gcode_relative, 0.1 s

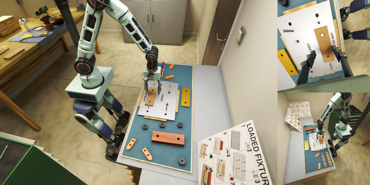R 411 72 79, 0 0 -100, -100 0 0, 68. Base. Camera 549 -608 786, -23 66 -72, 96 25 -8

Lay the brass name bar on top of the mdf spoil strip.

G91 G1 X19.4 Y10.0 Z8.0
